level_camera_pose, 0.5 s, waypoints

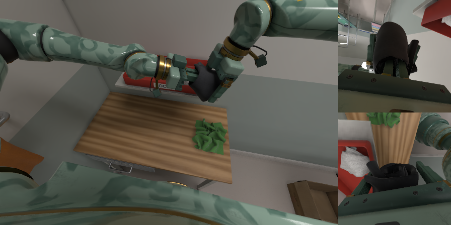R 134 308 331, -28 96 -1, 8 1 -100, 105. L 108 271 332, 95 31 7, -7 -1 100, 9. Base. Head 11 54. Camera 1554, 0 81 58, 100 0 0
R533577333472596499508501400105 L527568333595531507493499600009 B500500500 E500500

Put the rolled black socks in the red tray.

R533577333472596499508501400095
